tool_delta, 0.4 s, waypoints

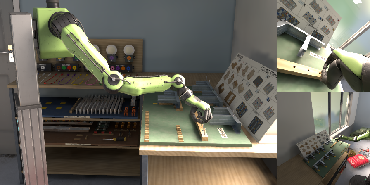R 290 524 1293, 8 99 -11, 92 -12 -38, 0, tips 18 38 106, 19 52 108, 6 43 66, -10 42 59. Base. Camera 579, 0 28 96, 100 0 0

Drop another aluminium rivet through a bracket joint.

R624507448498504469500t501503498i500498499m500500500r500500500 B500500500
